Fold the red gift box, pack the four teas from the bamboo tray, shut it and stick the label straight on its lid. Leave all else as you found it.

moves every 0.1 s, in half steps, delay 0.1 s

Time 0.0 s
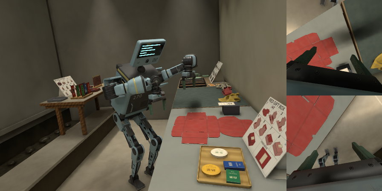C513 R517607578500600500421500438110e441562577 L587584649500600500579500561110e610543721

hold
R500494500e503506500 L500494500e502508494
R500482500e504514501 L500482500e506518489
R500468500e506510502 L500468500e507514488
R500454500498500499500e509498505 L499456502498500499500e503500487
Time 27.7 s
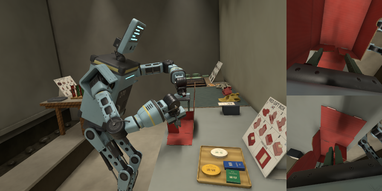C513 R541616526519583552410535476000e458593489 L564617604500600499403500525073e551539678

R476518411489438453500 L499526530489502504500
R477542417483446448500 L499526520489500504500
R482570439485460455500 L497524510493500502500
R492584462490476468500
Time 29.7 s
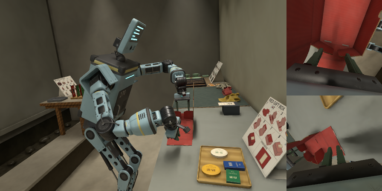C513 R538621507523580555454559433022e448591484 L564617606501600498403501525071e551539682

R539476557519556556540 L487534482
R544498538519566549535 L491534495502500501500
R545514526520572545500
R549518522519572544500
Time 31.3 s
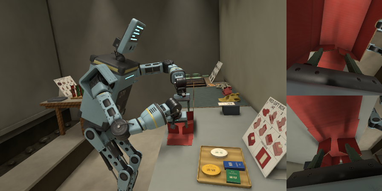C513 R547623543521582553404509525062e463599497 L563617602501600499403501525071e551539675

R522498572486500504500
R520498558489500504532
R516498541492500504500
R510500526
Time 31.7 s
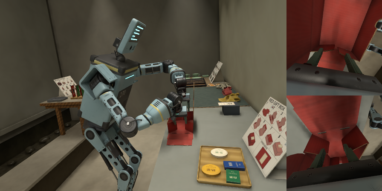C513 R550622557519588544403508525066e473599504 L563617602501600499403501525071e551539675

R506500512
R501500496501498498490
R491490457501490493490
R481480415500478487490
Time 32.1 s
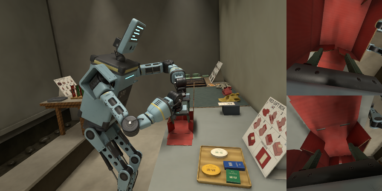C513 R551621558519588544403510523081e475599506 L563617602501600499403501525071e551539675

R476478399499464482490
R477480401499454476460 L495532509
R479486406500442469460 L498526524
R479492408498434465460 L503520541500500503504
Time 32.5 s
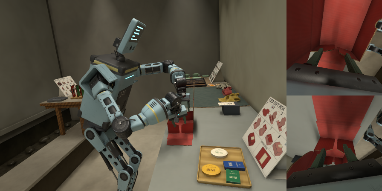C513 R545617537520585549404526494049e465595494 L563617602501600499403501525071e551539676

R479494411497430462460 L505522545497500503500
R478498413494428459500 L503526538492500504500
R476518411489436453500 L501524527489502504500
R478544416486446447500 L501522518489502504500
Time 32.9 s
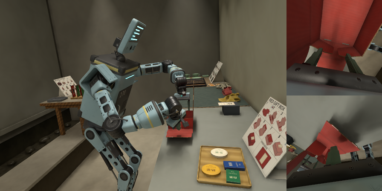C513 R541616517517581556431550448000e458589486 L564618610499600494403501525074e550540684

R483570438487462456500 L500518510
R490582461490476468500 L498518506
R497562485493488484500 L497516503500500503500
R500530497
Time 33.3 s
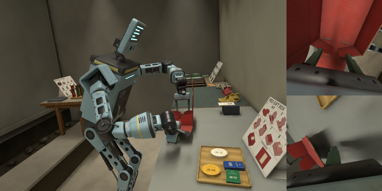C513 R537631505526580555464561429000e447591484 L565619612498599489403501526075e549541689

hold
R502504501
hold
hold
R512504543515490494500
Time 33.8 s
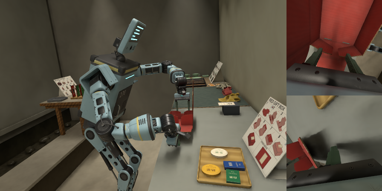C513 R537632505527580554464560428000e447593485 L565619612498599489403501526075e549541690

R523504580526480487500 L496516499504500501494
R520478568519482492500 L492514481513500500500
R511446537507486498540 L488512464521500496497
R509436528501488498540 L487520459517500498500
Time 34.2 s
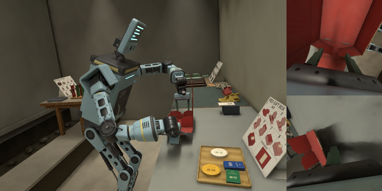C513 R540631517524571566475570433000e451596489 L564618610499600492403501525068e550541686

R509444533500486500540 L485530462
R513452538500488500540 L489534478
R516460547502494501540
R518468558500498500526e527496509
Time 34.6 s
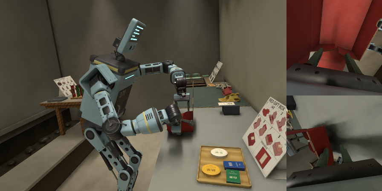C513 R542618524519571568482571432044e457593489 L563617603500600500403501526070e551540676

R522474569500498500500e528500513
R522484577
R523496580
R522514572
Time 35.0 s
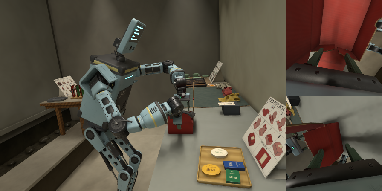C513 R546612539517571568483571431070e463594492 L563618602501600499403501526070e551540676

R519528562496500502500
R514526547478500508500
R511518534457500512487
R506518518442500515500
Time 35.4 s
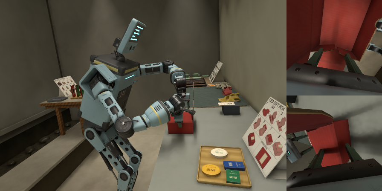C513 R549616552516576563481565427070e470596498 L563618602501600499403501526070e551540676

R503522505435500517485
R503526505436500515500
R505530507442500515500e562464537
R503542505457500512500e544470525
